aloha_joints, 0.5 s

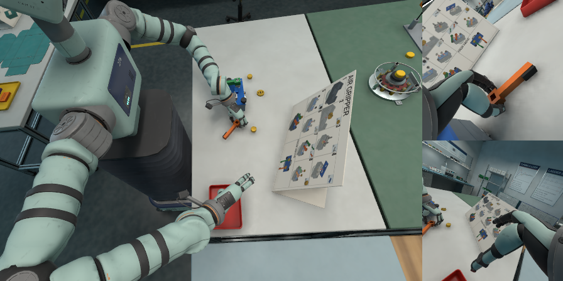R joints 109 106 -142 123 -138 -17 -106, 387 -307 1086, 14 50 -85, 88 32 34, 81, tips 13 -10 103, 18 89 104, 3 90 105. L joints 42 35 -66 100 48 -61 53, 423 34 874, -2 -2 -100, -77 64 0, 32, tips 12 -17 104, 18 -62 105, 3 -63 105. Torso joints 358. Base. Camera 386 -480 1714, -9 46 -88, 99 -3 -12
[0.735, 0.614, -1.147, 1.753, 0.830, -1.064, 0.928, 0.40, 0.012, -0.017, 0.104, 0.018, -0.062, 0.105, 0.003, -0.063, 0.105, 1.903, 1.841, -2.473, 2.140, -2.409, -0.294, -1.857, 1.00, 0.013, -0.010, 0.103, 0.018, 0.089, 0.104, 0.003, 0.090, 0.105, 0.358, 0.000, 0.000, 0.000]

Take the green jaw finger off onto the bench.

[0.754, 0.633, -1.133, 1.799, 0.866, -1.111, 0.952, 0.48, 0.013, -0.013, 0.104, 0.018, -0.064, 0.105, 0.003, -0.065, 0.105, 1.903, 1.842, -2.473, 2.140, -2.409, -0.294, -1.857, 1.00, 0.013, -0.010, 0.103, 0.018, 0.089, 0.104, 0.003, 0.090, 0.105, 0.358, 0.000, 0.000, 0.000]
